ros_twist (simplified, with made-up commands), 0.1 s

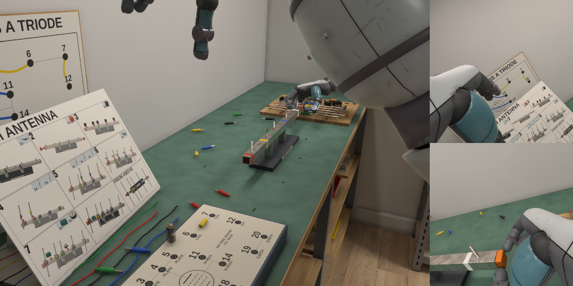R 647 -357 69, 5 78 -63, 100 -7 -1, 20, tips 24 30 133, 26 86 135, 8 55 89. L 625 548 452, 42 -7 -91, -89 16 -42, 119, tips 21 14 152, 30 -130 154, 6 -130 154. Base. Camera 286 1056 498, 42 -83 -37, -89 -45 0

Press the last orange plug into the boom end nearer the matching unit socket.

right_twist: {linear: {x: -0.010, y: -0.070, z: 0.075}, angular: {x: 0.00, y: 0.00, z: 0.00}}
right_gripper: {position: 0.019}
right_thumb: {thumb_x: 0.000, thumb_y: 0.000, thumb_z: 0.000}
right_index: {index_x: 0.000, index_y: 0.000, index_z: 0.000}
right_middle: {middle_x: 0.000, middle_y: 0.000, middle_z: 0.000}
left_twist: {linear: {x: 0.000, y: 0.000, z: 0.000}, angular: {x: 0.00, y: 0.00, z: 0.00}}
left_gripper: {position: 0.119}
left_thumb: {thumb_x: 0.000, thumb_y: 0.000, thumb_z: 0.000}
left_index: {index_x: 0.000, index_y: 0.000, index_z: 0.000}
left_middle: {middle_x: 0.000, middle_y: 0.000, middle_z: 0.000}
cmd_vel: {linear: {x: 0.000, y: 0.000}, angular: {z: 0.00}}
